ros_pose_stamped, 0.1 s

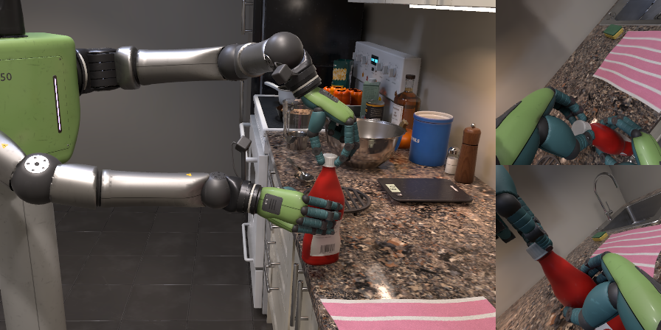R 704 314 121, 35 89 -28, 93 -33 14, 43, tips 16 17 124, 21 75 125, 5 74 125, -12 70 122, -27 88 110. L 704 313 222, 0 1 -100, -89 -46 -1, 17, tips 25 -30 123, 24 -61 124, 5 -62 124, -10 -43 56, -22 -42 50. Camera 1197 -465 510, -64 70 -32, 73 68 3
right_pose: {position: {x: 0.7041, y: 0.3136, z: 0.1214}, orientation: {x: -0.626, y: -0.498, z: -0.521, w: 0.300}}
right_gripper: {position: 0.0426}
right_thumb: {thumb_x: 0.0158, thumb_y: 0.0167, thumb_z: 0.1244}
right_index: {index_x: 0.0212, index_y: 0.0752, index_z: 0.1250}
right_middle: {middle_x: 0.0048, middle_y: 0.0735, middle_z: 0.1247}
right_ring: {ring_x: -0.0124, ring_y: 0.0702, ring_z: 0.1216}
right_little: {little_x: -0.0271, little_y: 0.0878, little_z: 0.1096}
left_pose: {position: {x: 0.7043, y: 0.3133, z: 0.2217}, orientation: {x: -0.854, y: 0.521, z: 0.002, w: 0.006}}
left_gripper: {position: 0.0168}
left_thumb: {thumb_x: 0.0253, thumb_y: -0.0296, thumb_z: 0.1232}
left_index: {index_x: 0.0238, index_y: -0.0611, index_z: 0.1244}
left_middle: {middle_x: 0.0048, middle_y: -0.0617, middle_z: 0.1242}
left_ring: {ring_x: -0.0101, ring_y: -0.0431, ring_z: 0.0559}
left_little: {little_x: -0.0220, little_y: -0.0421, little_z: 0.0505}

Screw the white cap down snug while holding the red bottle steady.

right_pose: {position: {x: 0.7040, y: 0.3137, z: 0.1197}, orientation: {x: -0.623, y: -0.502, z: -0.517, w: 0.303}}
right_gripper: {position: 0.0274}
right_thumb: {thumb_x: 0.0148, thumb_y: 0.0437, thumb_z: 0.1184}
right_index: {index_x: 0.0202, index_y: 0.0612, index_z: 0.1230}
right_middle: {middle_x: 0.0048, middle_y: 0.0665, middle_z: 0.1237}
right_ring: {ring_x: -0.0124, ring_y: 0.0662, ring_z: 0.1206}
right_little: {little_x: -0.0269, little_y: 0.0880, little_z: 0.1096}
left_pose: {position: {x: 0.7053, y: 0.3135, z: 0.2207}, orientation: {x: -0.854, y: 0.521, z: -0.001, w: 0.003}}
left_gripper: {position: 0.0020}
left_thumb: {thumb_x: 0.0073, thumb_y: -0.0575, thumb_z: 0.1112}
left_index: {index_x: 0.0217, index_y: -0.0482, index_z: 0.1204}
left_middle: {middle_x: 0.0058, middle_y: -0.0487, middle_z: 0.1182}
left_ring: {ring_x: -0.0102, ring_y: -0.0433, ring_z: 0.0558}
left_little: {little_x: -0.0216, little_y: -0.0422, little_z: 0.0504}
